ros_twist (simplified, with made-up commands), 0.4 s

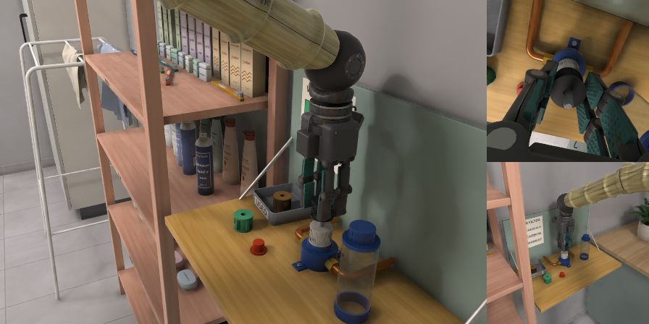R 857 -499 121, 1 0 -100, -11 -99 0, 35. Camera 404 -951 482, 50 76 -42, 84 -55 0

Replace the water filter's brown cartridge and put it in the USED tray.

twist: {linear: {x: 0.000, y: 0.000, z: -0.031}, angular: {x: 0.00, y: 0.00, z: 0.00}}
gripper: {position: 0.000}
